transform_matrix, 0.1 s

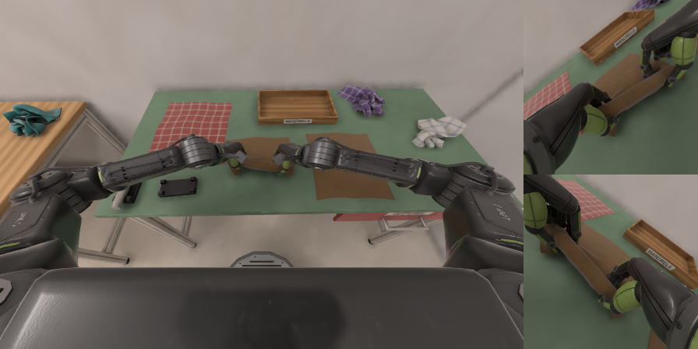R 448 -64 868, -2 21 -98, 96 27 3, 19, tips 22 25 125, 24 62 126, 5 57 125, -10 43 56, -22 42 51. L 446 73 880, -2 -20 -98, -97 26 -3, 0, tips 19 -40 122, 23 -62 126, 4 -43 119, -10 -43 56, -22 -42 51. Base. Head 0 58. Camera 92 0 1389, 53 0 -85, 0 -100 0
right matrix: -0.268 0.963 -0.023 0.448 0.940 0.267 0.212 -0.064 0.210 0.035 -0.977 0.868; gripper: 0.019; thumb: 0.022 0.025 0.125; index: 0.024 0.062 0.126; middle: 0.005 0.057 0.125; ring: -0.010 0.043 0.056; little: -0.022 0.042 0.051
left matrix: -0.259 -0.966 -0.024 0.446 -0.945 0.259 -0.201 0.073 0.201 -0.030 -0.979 0.880; gripper: 0.000; thumb: 0.019 -0.040 0.122; index: 0.023 -0.062 0.126; middle: 0.004 -0.043 0.119; ring: -0.010 -0.043 0.056; little: -0.022 -0.042 0.051
base: 0.000 0.000 0.000
head: 0.000 1.012

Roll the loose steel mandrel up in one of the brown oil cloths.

right matrix: -0.268 0.963 -0.028 0.448 0.940 0.268 0.211 -0.065 0.211 0.031 -0.977 0.866; gripper: 0.005; thumb: 0.019 0.061 0.112; index: 0.021 0.045 0.120; middle: 0.005 0.042 0.118; ring: -0.010 0.044 0.056; little: -0.021 0.042 0.051
left matrix: -0.262 -0.965 -0.024 0.446 -0.944 0.261 -0.202 0.073 0.201 -0.030 -0.979 0.881; thumb: 0.019 -0.062 0.112; index: 0.021 -0.042 0.119; middle: 0.005 -0.042 0.119; ring: -0.011 -0.043 0.056; little: -0.021 -0.042 0.051
